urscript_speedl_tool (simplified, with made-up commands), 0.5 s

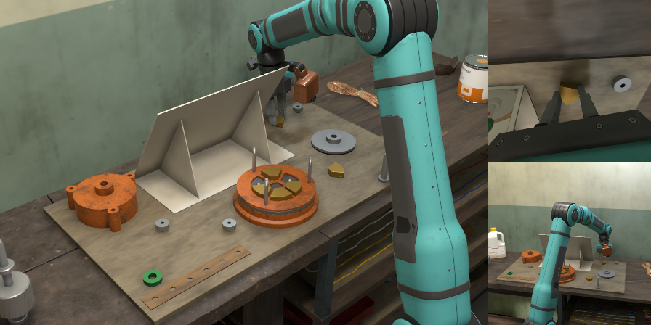R 92 809 1481, 13 98 -11, 63 0 78, 32. Camera 841, 0 54 84, 100 0 0

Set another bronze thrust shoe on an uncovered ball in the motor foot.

speedl(in_tool([-0.018, -0.015, -0.073, -0.03, 0.00, -0.21]), a=5)
rq_move(254)
